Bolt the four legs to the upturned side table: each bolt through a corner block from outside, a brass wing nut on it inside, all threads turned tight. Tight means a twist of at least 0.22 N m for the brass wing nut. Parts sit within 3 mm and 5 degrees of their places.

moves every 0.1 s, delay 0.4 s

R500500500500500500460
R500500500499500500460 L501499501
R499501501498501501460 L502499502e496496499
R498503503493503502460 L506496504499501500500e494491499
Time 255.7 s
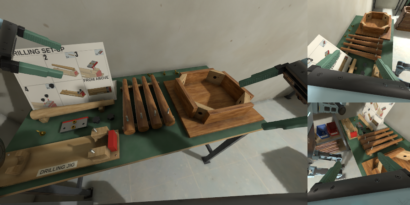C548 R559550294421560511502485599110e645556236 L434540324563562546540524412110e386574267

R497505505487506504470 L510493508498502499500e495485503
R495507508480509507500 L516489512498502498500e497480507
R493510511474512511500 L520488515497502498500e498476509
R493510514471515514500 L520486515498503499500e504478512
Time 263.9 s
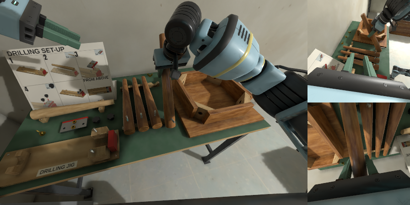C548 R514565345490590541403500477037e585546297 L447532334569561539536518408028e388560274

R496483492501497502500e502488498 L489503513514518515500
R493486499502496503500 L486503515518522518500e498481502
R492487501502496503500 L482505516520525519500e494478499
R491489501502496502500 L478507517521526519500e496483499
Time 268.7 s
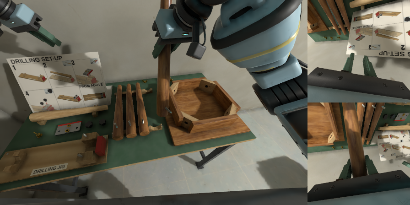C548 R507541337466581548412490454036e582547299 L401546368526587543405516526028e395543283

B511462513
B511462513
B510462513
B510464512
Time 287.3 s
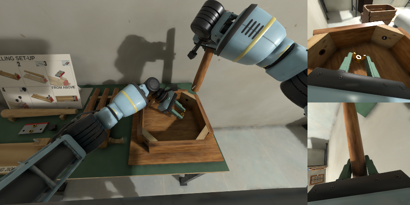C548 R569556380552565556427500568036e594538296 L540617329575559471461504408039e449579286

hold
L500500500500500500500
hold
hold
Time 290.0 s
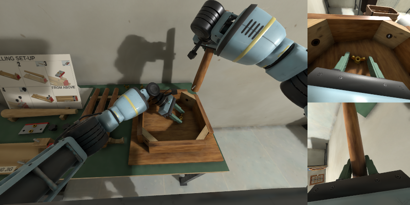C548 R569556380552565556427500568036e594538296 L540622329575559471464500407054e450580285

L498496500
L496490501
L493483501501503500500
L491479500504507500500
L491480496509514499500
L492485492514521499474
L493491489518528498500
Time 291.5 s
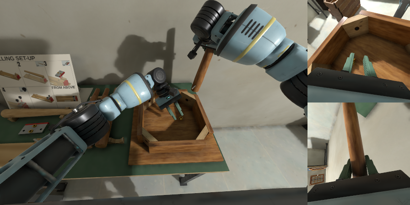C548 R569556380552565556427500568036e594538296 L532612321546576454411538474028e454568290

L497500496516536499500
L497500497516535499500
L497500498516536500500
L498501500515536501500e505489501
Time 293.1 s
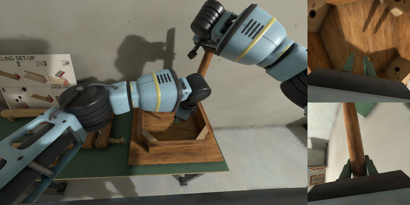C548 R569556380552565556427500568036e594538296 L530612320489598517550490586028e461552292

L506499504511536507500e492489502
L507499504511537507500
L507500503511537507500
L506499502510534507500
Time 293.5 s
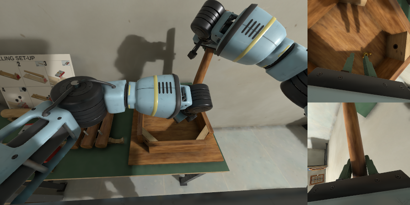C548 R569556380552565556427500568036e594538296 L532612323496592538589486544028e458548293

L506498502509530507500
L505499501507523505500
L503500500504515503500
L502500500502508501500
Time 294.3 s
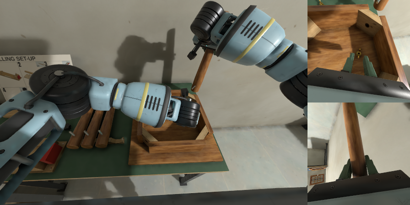C548 R569557380552565556427500568036e594539296 L537612324521582553593500464028e451543294

L503514503
L504518504e508508499
L503517504
L502513503
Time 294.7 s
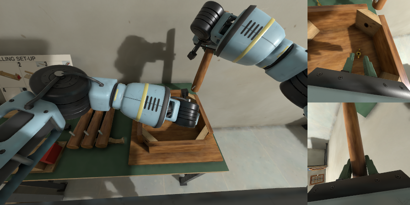C548 R569557380552565556427500568036e594539296 L537614325521582553593500463028e451544294

L501508502
L500505501
L500502501
hold
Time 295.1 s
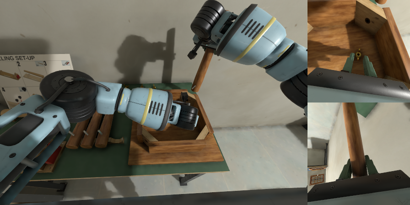C548 R569556380552565556427500568036e593538296 L538620326521582553593500464028e454547294

hold
L500500499500500500472
hold
hold
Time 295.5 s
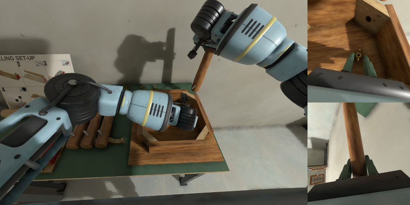C548 R569556380552565556427500568036e594538296 L538622326521582553593500464028e454548294

hold
hold
hold
hold
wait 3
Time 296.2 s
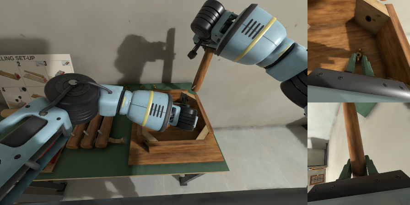C548 R569556380552565556427500568036e594538296 L538622326521582553593500464005e454548293

L500494500
L500488500
L499481501497498499500
L497476501493494497500
L494477503487489494500
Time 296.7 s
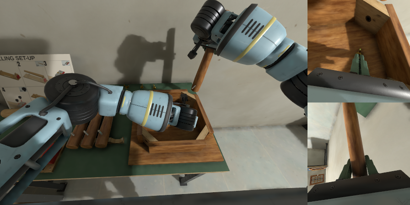C548 R569556380552565556427500568036e594538296 L538621326521582553593500464003e454548294

R500498499 L493482505482484491500
R500498498501501499500 L493488506478479489500
L494492506477475489500
L495494506478472490500
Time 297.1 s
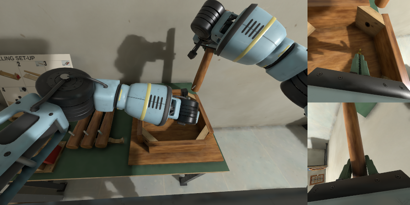C548 R569556380552565556427500568036e594538296 L537613327520585548595494470003e451544294

R500499499 L497495507480470490500e501506499
R500498498501500500500 L499495507482468490500e504504500
L501495507484466491500e503504499
R500499499500499499500 L502496508486465492500e504504499
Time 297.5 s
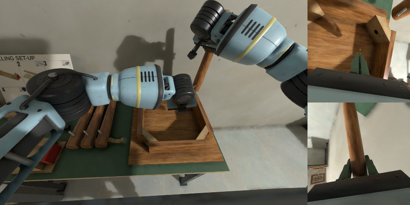C548 R569556379553564556427500569036e594538296 L535608330522594526597475508003e448547294

R500498499 L503496508489465492500
R500499499501500500500 L504497508491464492500
R500499498501500500500 L503497509493464491500
R501499498 L503497509495463490500
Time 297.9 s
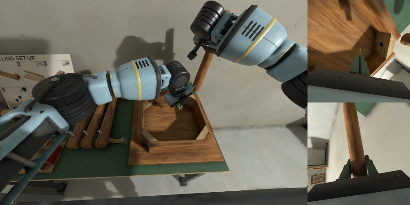C548 R569556379553564556427500568036e594538296 L534606333526596511575472560003e450549294

R501498498500499500500 L502498509497462490500e493500501
L502499509499463489500e492500501
R501499498 L500500510500464487500e490504501
R501499498 L499501510502466485500
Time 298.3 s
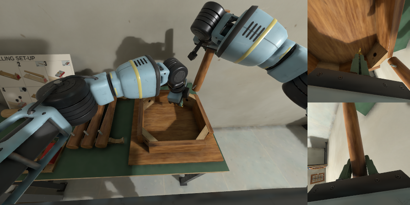C548 R570556379553563557427500568036e595539296 L536604337532594515529476593003e449551294

R501499498499500501500 L497502510504467483500
R501498498 L495503510505470480500
R502498498 L493503510506473477500
L493503508507478476500
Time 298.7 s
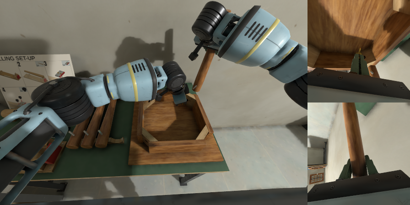C548 R570556378552563558426500567036e596539295 L536604341535588532472478593003e444552294

R501499499499501500500 L493502507508484478500
L494501505506489484500
R500498499 L496501503504494489500
L498500502
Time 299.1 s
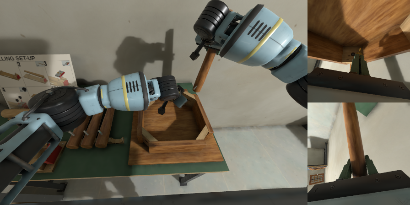C548 R571555377552564557426500567036e597539295 L534605346542572555430488570003e436563293

L499500500501499498500
hold
hold
R499505500 L500500500
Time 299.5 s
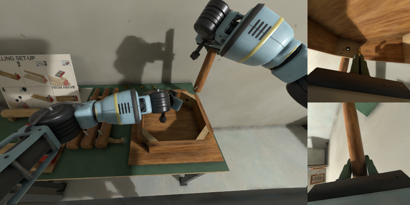C548 R571555377552564556427500568036e597538295 L532606348548558566419500559003e431571290

R499511500
R499518500
R499521500
R498520499
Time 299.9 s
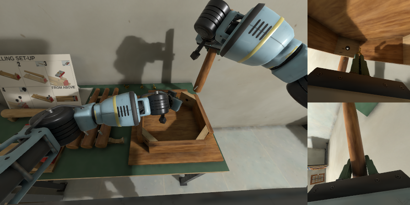C548 R571555377552564556427500568036e597539295 L532605348548557567419500558003e431572289

R498515498
R497509497
R496505496
R496502496
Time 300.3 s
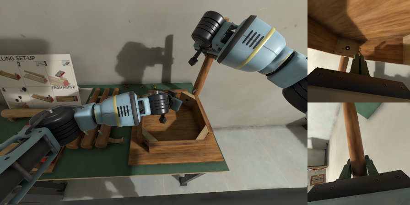C548 R571564377552564556427500568036e597544295 L532605348548557567419500558003e431572289

R497500496
hold
R500499499500500501500
hold
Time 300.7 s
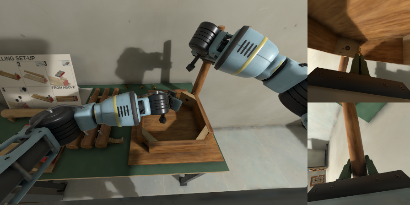C548 R569568376552564556427500568036e597546295 L532605348548557567419500558003e431572289

hold
R499498499
R498499498
R497499496e502496499
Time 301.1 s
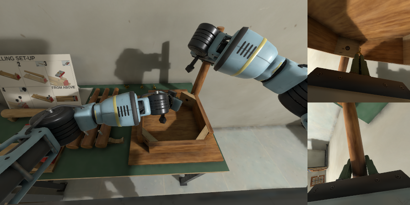C548 R569568376552565556427500568036e598546295 L532605348548557567419500558003e431572289

R497500495
R496499496
R496500496
R496499495
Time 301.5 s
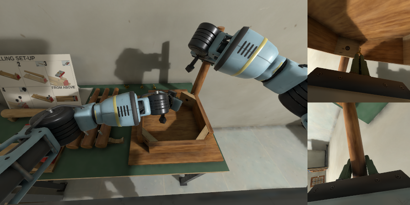C548 R568568375551565556427500568036e598545295 L532605348548557567419500558003e431572289

R496499495
R496499495
R496499495
R496499495
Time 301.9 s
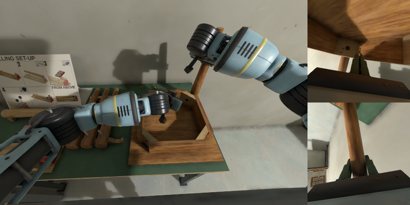C548 R567568373552565556427500568036e598545295 L532605348548557567419500558003e431572289

R495499496
R495499496
R496499495
R496499495
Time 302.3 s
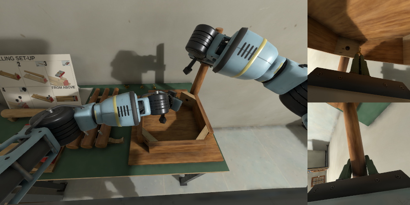C548 R565568371552565556427499568036e598545295 L532605348548557567419500558003e431572289

R496500495
R496500496
R496499496
R495499495
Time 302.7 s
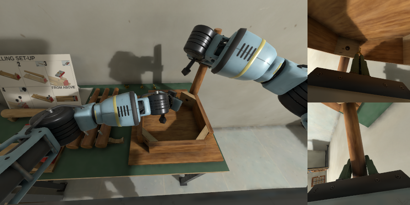C548 R564568369552565556427500568036e597546295 L532605348548557567419500558003e431572289

R495499495
R496499496
R496499496
R495499495
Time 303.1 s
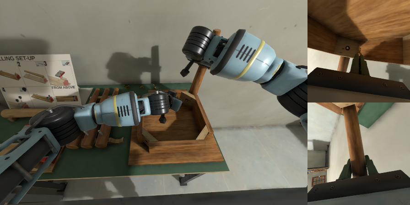C548 R562568368552565556427500568036e597546295 L532605348548557567419500558003e431572289

R495500494
R494500493
R500499500499500500500
R500500501497500501500
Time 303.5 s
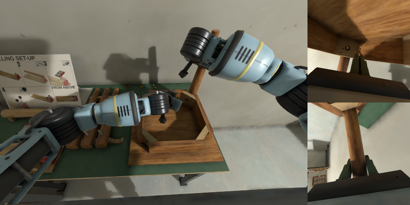C548 R560568366552563557427500568036e596546295 L532605348548557567419500558003e431572289

R500500500498500502500
hold
hold
hold
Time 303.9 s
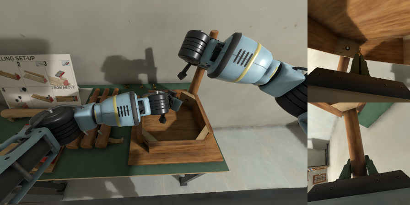C548 R560568366553562557427500568036e596546295 L532605348548557567419500558003e431572289

R501501501495500504500 L504502499500501500500
R502501502494500506500 L509505497500503500500
R501501501495499505500 L516510495500506500500
R499501499 L521512494500507500500
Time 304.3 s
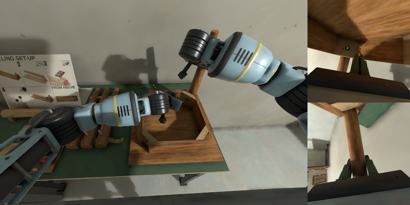C548 R560568366553562557427500568036e596546295 L532605348548557567419500558003e431572289

R498503498 L521511496500506500500
R498505498 L518508499500505500500
R498507498 L511505501500503500500
R498509498 L505502502
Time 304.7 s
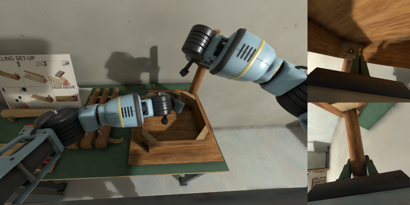C548 R561568367550567555426500568036e596546295 L538609346553557563423500564003e435573289

R498510498 L502501501
L501500501
hold
hold
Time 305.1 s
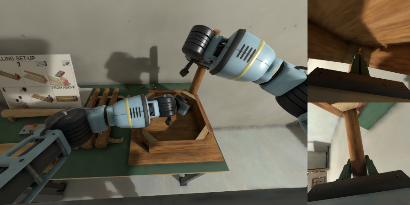C548 R561568367551566555427499568036e596547295 L544612346556557560426500568003e440574289

hold
L501500502
L503501504
L504501504
L502500503
L501500503
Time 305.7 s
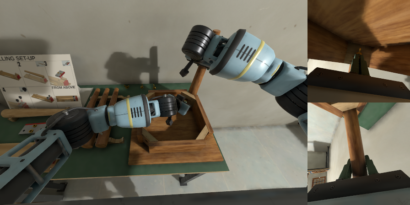C548 R561568367551566555427499568036e596547295 L544612346556557560426500568003e440574289

L502500503
L502500502
R498510499497500502500 L502500502
L502500502
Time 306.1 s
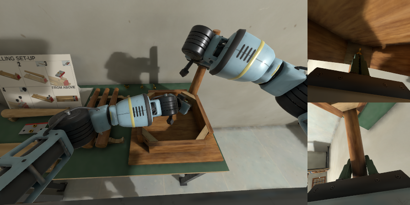C548 R561568367551566555427499568036e596547295 L545612348556557560426500568003e442574289

L502500502501500500500
L502500501504500500500
L502500501507501501500
L502500501507503505500
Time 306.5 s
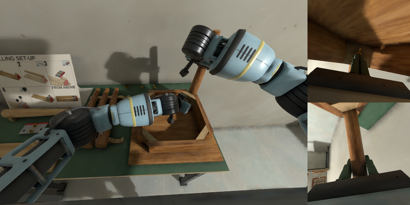C548 R561568367551566555427500568037e596547296 L546612349555557560426500568003e443573289

L503500501505504510500
L503500501504501513500
L502501501506497513500
L502501501509494511500
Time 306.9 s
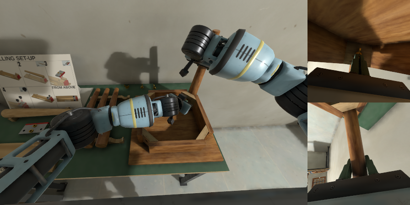C548 R561568367551566555427500568036e596547295 L546612349555554563427494568003e443574289

L501500501511495509500
L502500501511500508500
L502500501510503508500
L502500501506503506500
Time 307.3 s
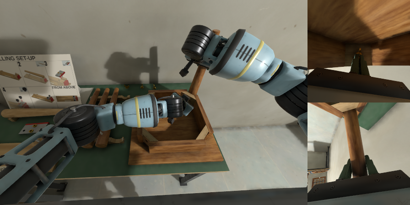C548 R561568367551566555427500568036e596547296 L547612348544558569429475566003e449571290

hold
hold
L499500499
L497500497
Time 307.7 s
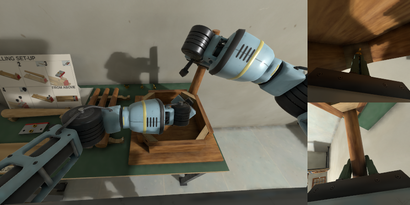C548 R561568367551566555427500568036e596547296 L547612348537552577433458561003e452571289

hold
hold
L499500498500500500514
hold
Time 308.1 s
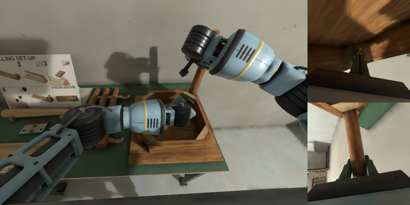C548 R561568367551567555427500568036e596547295 L547612348537552577434456561003e451571289

L498497496
L497496496499499499500
L494494497494499493500
L491492500488500486483
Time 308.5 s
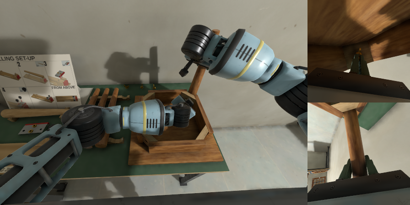C548 R561568367551567555427500568036e596547296 L547612347538552577434457562016e451571289

L489492506482500479500
L490492511478500476500e472501501
L496497511485500484500e486499501
L503503509495501494500e501500500
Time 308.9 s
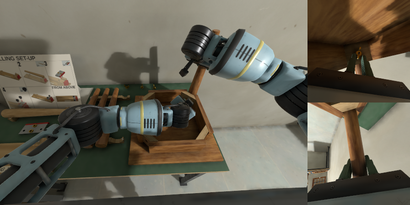C548 R561568367551566555427500568036e596547296 L544610346541554574431465563017e445571290

L507507506e508501499
L506506506500500500500
L508501500
L510498493
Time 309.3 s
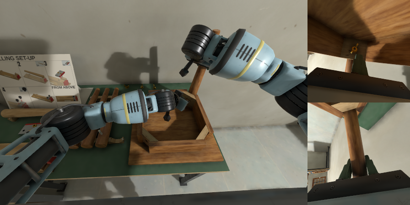C548 R561568367551566555427500568036e596547295 L542607349556557560426500568000e439572290

L515500487
L518506485
L517515486
L509525492
